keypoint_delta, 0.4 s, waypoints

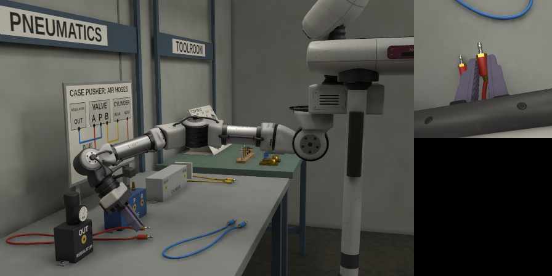R -198 411 1196, 59 81 -3, -6 0 -100, 13. Base. Camera 468, 0 14 99, 100 1 0

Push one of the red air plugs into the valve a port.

R505487527503496444493496472 B499500500
